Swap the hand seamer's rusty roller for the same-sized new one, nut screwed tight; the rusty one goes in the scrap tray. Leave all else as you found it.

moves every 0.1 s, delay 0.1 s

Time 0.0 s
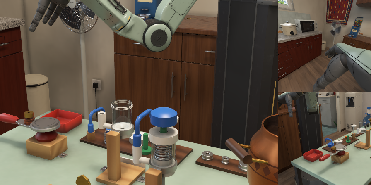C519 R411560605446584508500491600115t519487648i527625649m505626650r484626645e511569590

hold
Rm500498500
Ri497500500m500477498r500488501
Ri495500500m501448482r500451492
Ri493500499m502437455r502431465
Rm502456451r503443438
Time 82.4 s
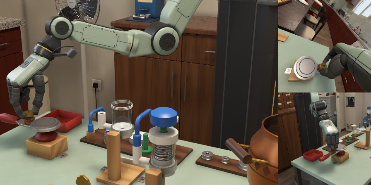C519 R418612529500600500421500439009t516537649i522577650m508553584r486550575e517571585

Rt500521495i503481494
Rt502522496i503481494
Rt503522497i502481495
Rt505522497i500481495
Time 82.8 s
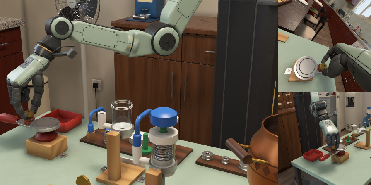C519 R418612529500600500421500439004t508540649i529574650m508553584r486550575e517571585

hold
Rt497501500i504499500
Rt496498499i505502499
Rt498497500i503504500
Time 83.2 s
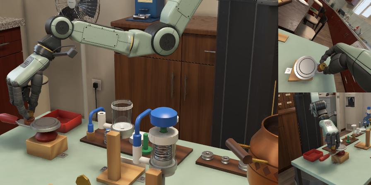C519 R418612529500600500421499439000t503544649i535571650m508553584r486550575e517571585

Rt503494500i496507500
Rt511491500i489509500
Rt515492500i485507500
Rt513496500i488503500
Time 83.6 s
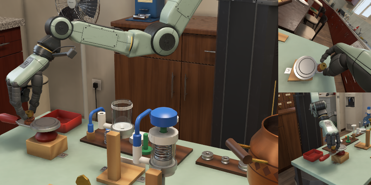C519 R418612529500600500421500439008t506538649i533578650m508553584r486550575e517571585

Rt508505499i494494499
Rt504514497i499485497
Rt503519495i502481495
Rt499519495i503482495
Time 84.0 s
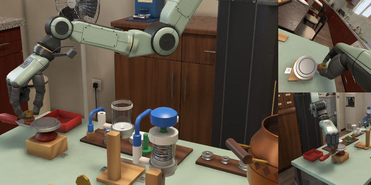C519 R418613529500600500421500439010t518536649i521578650m508553584r486550575e517571585

Rt498519495
Rt498519495i504482495
Rt499520495i504482494
Rt500521495i505481494
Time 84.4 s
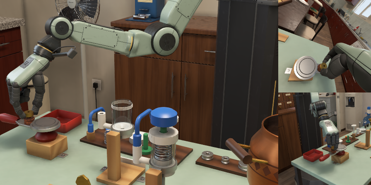C519 R418613529500600500421500439009t514537649i523577650m508553584r486550575e517571585

Rt501522496
Rt502522497i502481495
Rt504522497i500481495
Ri499481495
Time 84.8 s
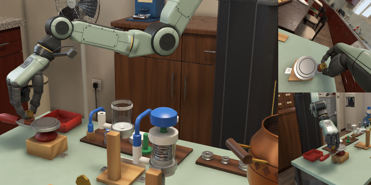C519 R418612529500600500421500439003t507541649i530574650m508553584r486550575e517571585

Rt498502500i504498500
Rt496499500i504501500
Rt497498500i504503500
Rt501496500i499505500
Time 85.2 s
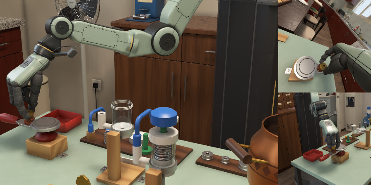C519 R418612529500600500421499439000t502543649i537571650m508553584r486550575e517571585

Rt508493500i492508500
Rt514491500i486508500
Rt515493500i486506500
Rt510500499i492499499
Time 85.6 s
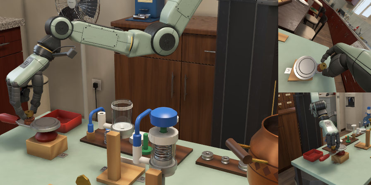C519 R418612529500600500421500439011t509537649i529580651m508553584r486550575e517571585

Rt505511497i497489497
Rt503518496i501482496
Rt498519495i502481495
Ri503482495
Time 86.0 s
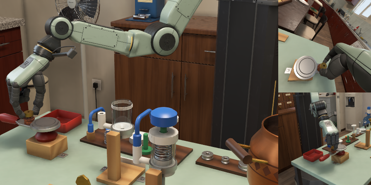C519 R418613529500600500421500439010t519537649i521578650m508553584r486550575e517571585

Rt498519495i504482495
Ri505482495
Rt500521496i505482495
Rt501522496i504481494
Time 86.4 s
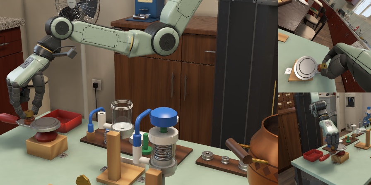C519 R418612529500600500421500439008t513538649i524577650m508553584r486550575e517571585

Rt502522496i503481494
Rt504522496i501481494
Rt505521497i499481495
Rt497503500i502498500
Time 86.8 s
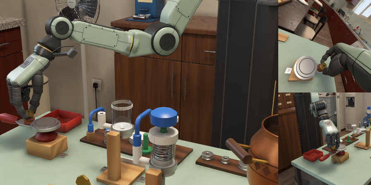C519 R418612529500600500421500439000t505543649i534572650m508553584r486550575e517571585

Rt496500500i503501500
Rt496498500i504502500
Rt499497500i501503500
Rt506494500i495507500
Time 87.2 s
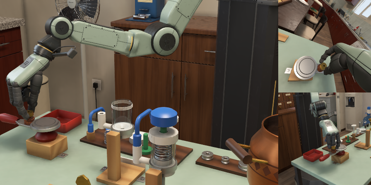C519 R418612529500600500421500439001t501543649i537572650m508553584r486550575e517571585

Rt513492500i488509500
Rt516492500i486507500
Rt512497499i489502499
Rt506506498i495493498
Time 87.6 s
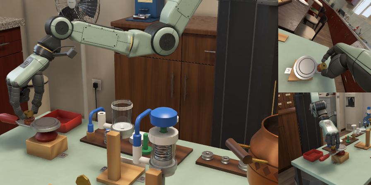C519 R418612529500600500421500439013t513535649i526581650m508553584r486550575e517571585

Rt503516497i500484497
Rt503520496i502482496
Rt499518496i503482496
Rt498519495i503482495
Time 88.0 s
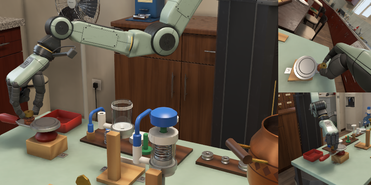C519 R418612529500600500421500439010t518537649i521578650m508553584r486550575e517571585

Rt498519495i504482495
Rt499520495i504481494
Rt500521495i504481494
Rt501522496i503481494
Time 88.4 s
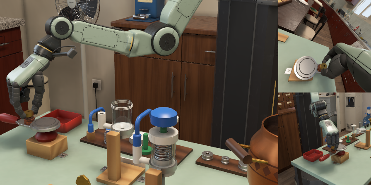C519 R418612529500600500421500439008t512538649i525576650m508553584r486550575e517571585

Rt503522496i502481494
Rt505522497i501481495
hold
Rt497502500i503499500
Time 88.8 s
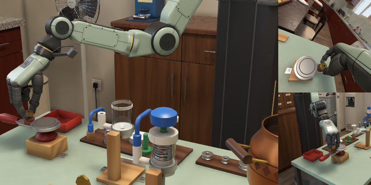C519 R418612529500600500421500439001t505543649i533572650m508553584r486550575e517571585

Rt496499500i505502500
Rt497498500i503503500
Rt502495500i498506500
Rt509492500i490508500
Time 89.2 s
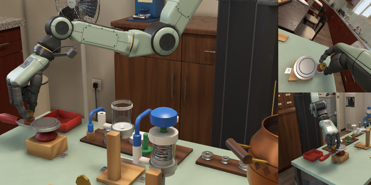C519 R418613529500600500421500439002t501542649i538573650m508554584r486550575e517571585

Rt515491500i486508500
Rt514494500i487504500
Rt509502499i493497499
Rt504513497i498487497
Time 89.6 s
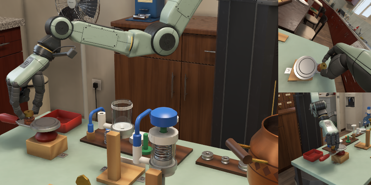C519 R418612529500600500421500439014t515534649i524582650m508553584r486550575e517571585

Rt503519496i501482496
Rt499519495i503482495
Rt498518495
Rt498519495i504482495
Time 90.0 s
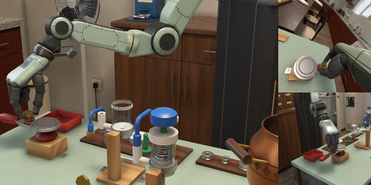C519 R418612529500600500421500439009t518537649i521578650m508553584r486550575e517571585

Rt499520495i504482494
Rt500521495i504481494
Rt502522496i504481495
Rt503522497i502481495
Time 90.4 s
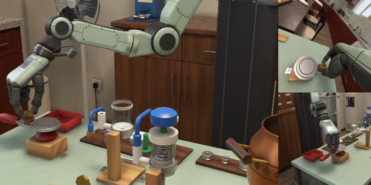C519 R418613529500600500421500439007t510539649i526576650m508553584r486550575e517571585

Rt504522497i500481495
Ri498481494
Rt497503500i503498500
Rt497500500i505501500
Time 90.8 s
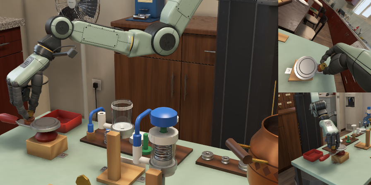C519 R418612529500600500421500439000t504544649i533572650m508553584r486550575e517571585

Rt497498500i505502500
Rt500496500i500504499
Rt506493500i493508500
Rt514491500i487509500
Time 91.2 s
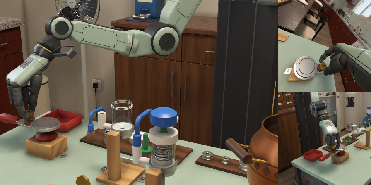C519 R418613529500600500421500439002t501542649i538573650m508553584r486550575e517571585

Rt516493500i486507500
Rt511499499i490500499
Rt505509498i496490498
Rt503517496i501483496
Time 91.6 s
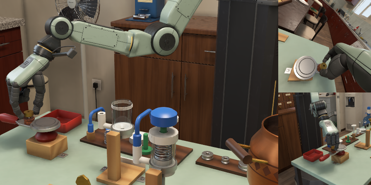C519 R418612529500600500421500439014t518534649i522582650m508553584r486550575e517571585

Rt503519496i502482496
Rt498518495i503482495
Rt498519495i504482495
Rt498519495
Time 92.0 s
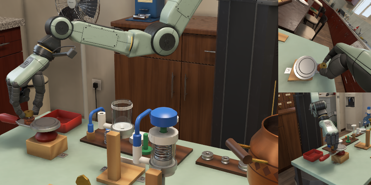C519 R418612529500600500421500439009t518537649i521578650m508553584r486550575e517571585

Rt499520495i504481494
Rt501521496i504481495
Rt502522496
Rt504522497i502481495
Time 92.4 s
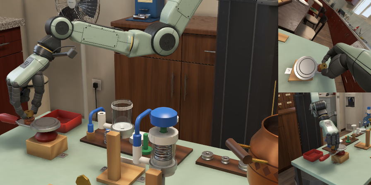C519 R418612529500600500421500439006t510539649i527575650m508553584r486550575e517571585

Rt505522497i500481494
hold
Rt497501500i503500500
Rt496498500i505502500
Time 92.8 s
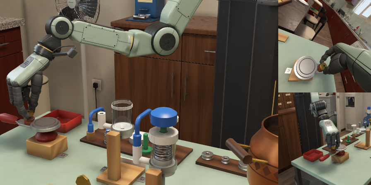C519 R418612529500600500421500439000t504545649i535571650m508553584r486550575e517571585

Rt498497500i503504500
Rt504494500i497507500
Rt511492500i489509500
Rt515491500i485507500
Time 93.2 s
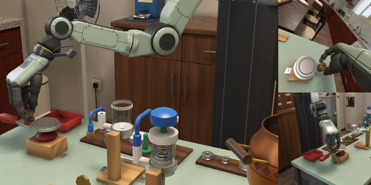C519 R418613529500600500421500439004t502541649i537575650m508553584r486550575e517571585

Rt513496500i488503500
Rt508505499i494494499
Rt504514497i499485497
Rt502519495i501482496
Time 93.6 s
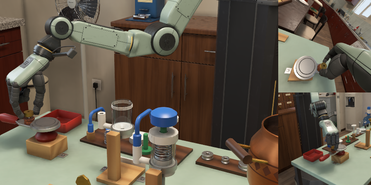C519 R418612529500600500421500439013t518535649i522580650m508553584r486550575e517571585

Rt498519495i502482495
Ri504482495
Rt498519495
Rt499520495i505482494
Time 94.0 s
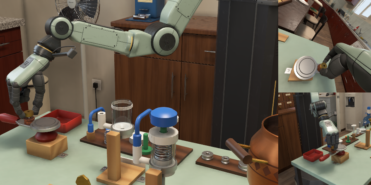C519 R418612529500600500421500439009t516537649i521577650m508553584r486550575e517571585

Rt500521495i504481494
Rt501522496i503481495
Rt503522497i502481495
Rt504522497i500481495
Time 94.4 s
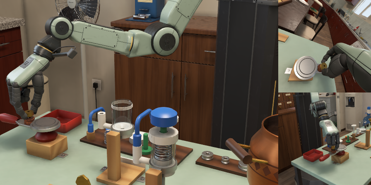C519 R418612529500600500421500439004t508541649i530574650m508553584r486550575e517571585

hold
Rt497502500i503499500
Rt496499499i505501499
Ri505502499
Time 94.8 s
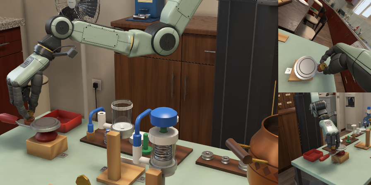C519 R418612529500600500421499439000t503543649i534571651m508553584r486550575e517571585

Rt501496500i499505500
Rt508492500i492508500
Rt514490500i486508500
Rt515493500i486506500
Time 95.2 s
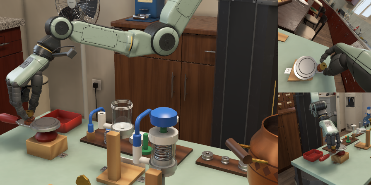C519 R418612529500600500421500439006t504540649i535577650m508553584r486550575e517571585

Rt510500500i492499500
Rt505511498i497489498
Rt503518496i501482496
Rt499519495i503481495
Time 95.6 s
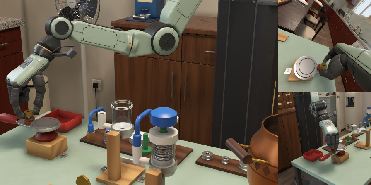C519 R418613529500600500421500439011t518536649i521579650m508553584r486550575e517571585

hold
Rt498519495
Rt499520495i503482494
Rt500521495i504482494
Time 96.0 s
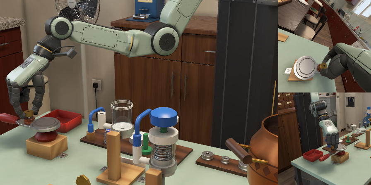C519 R418613529500600500421500439009t514537649i523577650m508553584r486550575e517571585

Rt501522496i505481495
Rt502522497i503481495
Rt504522497i501481495
Rt506521497i499481494
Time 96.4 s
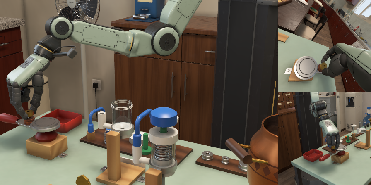C519 R418612529500600500421500439003t507541649i531574650m508553584r486550575e517571585

Rt498503500i503497500
Rt497500500i504501500
Rt496498500i504502500
Rt499497500i501504500
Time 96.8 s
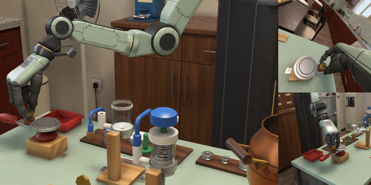C519 R418612529500600500421499439000t502543649i536571650m508554584r486550575e517571585

Rt505494500i495507500m500500501
Rt513491500i488509500
Rt516492500i485507500
Rt512497499i489502499
